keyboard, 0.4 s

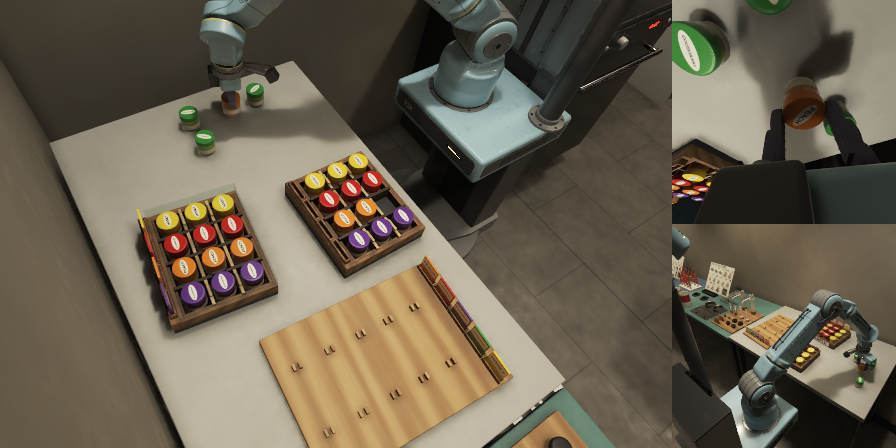R -165 785 825, -1 100 0, -22 0 97, 41. Base. Camera 861, 8 84 54, 100 -9 0

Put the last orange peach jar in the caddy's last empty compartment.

> d77 r18 s46 q37 x10
